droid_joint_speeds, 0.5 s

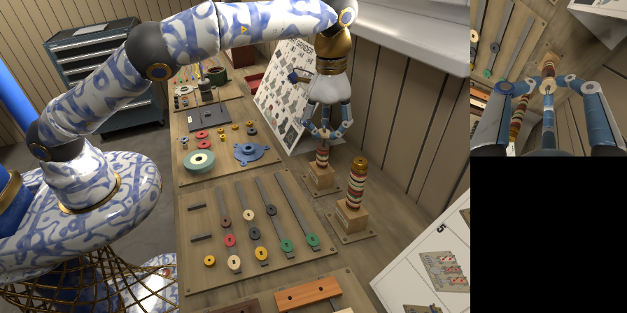R joints 23 56 37 46 -30 86 -2, 663 -99 155, -1 0 -100, 100 7 -1, 25, tips 0 -21 146, 18 11 146, -17 9 146. Torso joints 518. Base. Camera 393 -598 532, 8 79 -61, 97 -21 -14

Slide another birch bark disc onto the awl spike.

[0.03, 0.03, -0.03, 0.15, 0.00, -0.16, 0.03, 0.93, 0.000, -0.004, 0.003, 0.008, 0.000, 0.003, -0.006, 0.003, 0.004, 0.000, 0.000, 0.000, 0.000]
